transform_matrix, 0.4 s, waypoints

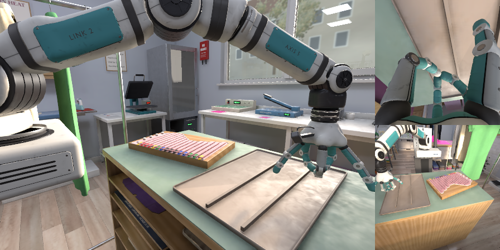R 678 -356 54, 0 0 -100, 94 33 0, 13, tips 0 -15 132, 98 -31 140, 8 12 132, -8 11 132, -103 -34 137. Base. Camera 108 -492 299, 62 75 -21, 77 -64 -2
matrix: -0.331 0.944 0.001 0.678 0.944 0.331 -0.001 -0.356 -0.001 0.001 -1.000 0.054; gripper: 0.013; thumb: 0.000 -0.015 0.132; index: 0.098 -0.031 0.140; middle: 0.008 0.012 0.132; ring: -0.008 0.011 0.132; little: -0.103 -0.034 0.137
base: 0.000 0.000 0.000

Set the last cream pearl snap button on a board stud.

matrix: -0.475 0.880 -0.008 0.656 0.880 0.475 -0.014 -0.282 -0.008 -0.013 -1.000 0.064; gripper: 0.000; thumb: 0.000 -0.012 0.131; middle: 0.008 0.011 0.131; ring: -0.007 0.010 0.131; little: -0.097 -0.032 0.141
